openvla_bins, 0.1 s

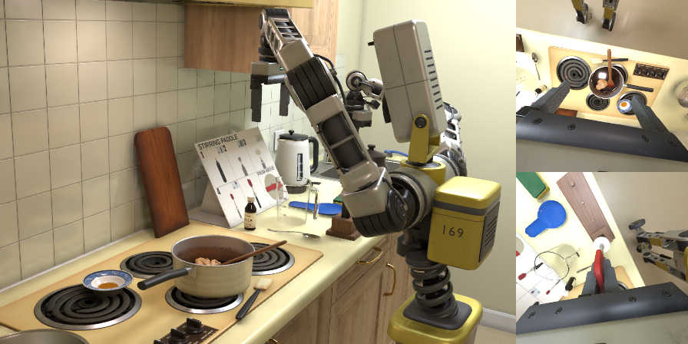R 291 -77 1901, -4 97 25, 69 21 -70, 8. L 29 -137 1420, -4 97 25, -55 19 -81, 110. Base. Camera 673, 4 -97 -25

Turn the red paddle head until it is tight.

128 126 128 127 166 137 0 128 128 128 128 128 128 255 128 128 128
